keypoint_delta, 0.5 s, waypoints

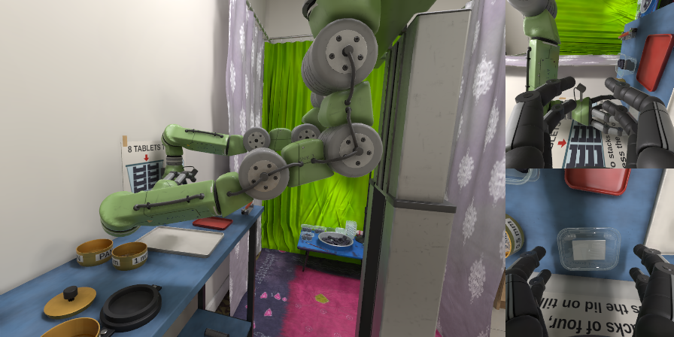R -290 273 886, 0 100 0, -15 0 -99, 118, tips 19 -67 147, 18 67 147, -18 67 147, -18 -67 147. L -198 175 720, 28 0 96, 0 100 0, 39, tips 18 27 147, 18 -27 147, -18 -27 147, -18 27 146. Base. Camera 338, 0 15 99, 100 -3 0

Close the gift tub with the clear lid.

R502540502499500489499499510t499506500i500492500m500493500r500507500 L500499500500506500500497501t500500500i500500499m500500500r500500500 B500500500
